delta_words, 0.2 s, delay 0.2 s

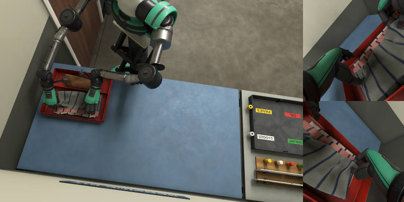R -487 1210 436, 0 99 10, 3 10 -99, 0, tips 14 45 121, 21 54 125, 4 56 124, -12 51 122, -28 53 109. L -282 1193 420, -3 98 -18, 35 18 92, 82, tips 15 0 125, 21 -95 126, 4 -98 125, -12 -98 122, -28 -98 105. Base. Camera 2083, 6 93 36, 100 -7 0

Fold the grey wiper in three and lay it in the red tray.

R right 0t503511495i499491496m500498499r500500500l500500500 L left 3 away 1 tipaway 2 close 18t500491499i500508500m500514500r500512500l501512504 B500500500
